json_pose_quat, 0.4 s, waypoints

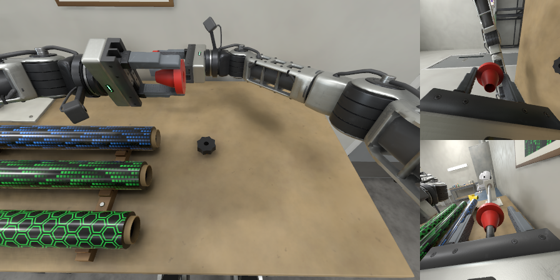R 566 132 149, 2 100 0, 100 -2 0, 76. L 393 58 215, 0 -100 -1, 27 1 -96, 55. Base. Head 0 51. Camera 116 0 388, 63 0 -78, 0 -100 0
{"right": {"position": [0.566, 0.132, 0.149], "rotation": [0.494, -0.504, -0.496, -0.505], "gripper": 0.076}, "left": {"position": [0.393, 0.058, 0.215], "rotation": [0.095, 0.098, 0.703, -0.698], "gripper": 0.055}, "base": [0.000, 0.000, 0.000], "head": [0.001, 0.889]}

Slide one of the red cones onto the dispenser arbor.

{"right": {"position": [0.564, 0.017, 0.150]}, "left": {"position": [0.398, 0.051, 0.215], "rotation": [0.095, 0.097, 0.702, -0.699], "gripper": 0.045}, "head": [0.002, 0.887]}
